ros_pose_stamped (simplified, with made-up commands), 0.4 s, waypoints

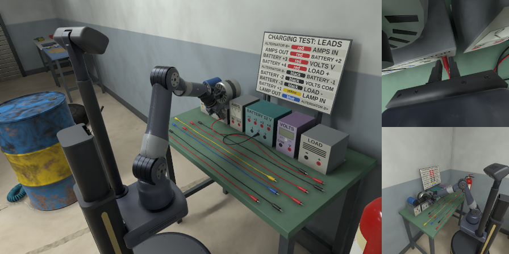R 608 205 50, 51 0 -86, 1 -100 0, 19. Base. Camera -215 -816 723, 45 75 -48, 82 -56 -10
pose: {position: {x: 0.6080, y: 0.2054, z: 0.0504}, orientation: {x: 0.965, y: 0.004, z: 0.262, w: 0.001}}
gripper: {position: 0.0189}
base: {forward: 0.0000, left: 0.0000, turn_left: 0.000}

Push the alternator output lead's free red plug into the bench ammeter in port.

pose: {position: {x: 0.5946, y: 0.2003, z: 0.0737}, orientation: {x: 0.965, y: -0.005, z: 0.262, w: 0.004}}
base: {forward: -0.0001, left: 0.0000, turn_left: 0.000}
